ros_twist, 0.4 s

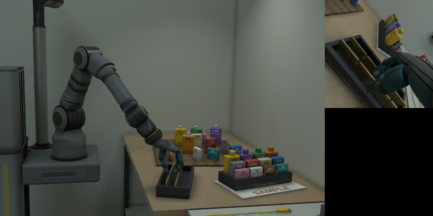R 404 -313 51, 5 -4 -100, 98 -21 5, 15, tips 13 26 104, 18 53 105, 4 54 105. Base. Camera 120 -1564 470, 19 97 -16, 98 -19 2

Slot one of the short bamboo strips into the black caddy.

twist: {linear: {x: 0.068, y: 0.116, z: 0.072}, angular: {x: -0.03, y: 0.01, z: 0.04}}
gripper: {position: 0.015}
thumb: {thumb_x: 0.000, thumb_y: 0.000, thumb_z: 0.000}
index: {index_x: 0.000, index_y: 0.000, index_z: 0.000}
middle: {middle_x: 0.000, middle_y: -0.005, middle_z: 0.000}
cmd_vel: {linear: {x: 0.000, y: 0.000}, angular: {z: 0.000}}
